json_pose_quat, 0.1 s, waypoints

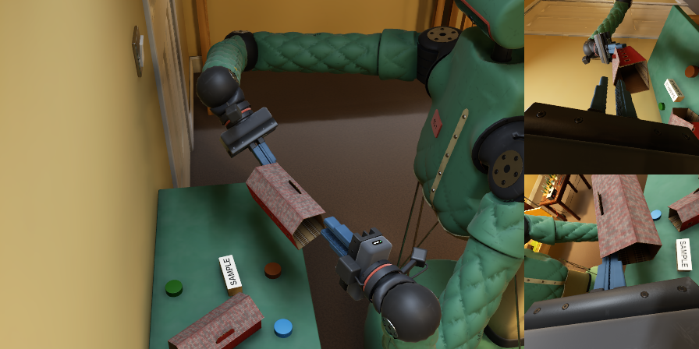R 579 146 213, -45 65 -61, 89 36 -27, 0. L 516 358 248, 37 -93 0, 18 8 -98, 14. Camera 720 1082 1008, -9 -76 -65, -99 15 -3
{"right": {"position": [0.579, 0.146, 0.213], "rotation": [0.421, -0.549, -0.710, -0.134], "gripper": 0.000}, "left": {"position": [0.516, 0.358, 0.248], "rotation": [0.202, -0.065, 0.705, -0.676], "gripper": 0.014}}

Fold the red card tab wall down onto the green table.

{"right": {"position": [0.586, 0.121, 0.192], "rotation": [0.425, -0.550, -0.707, -0.130]}, "left": {"position": [0.510, 0.375, 0.252], "rotation": [0.202, -0.065, 0.705, -0.677], "gripper": 0.042}}
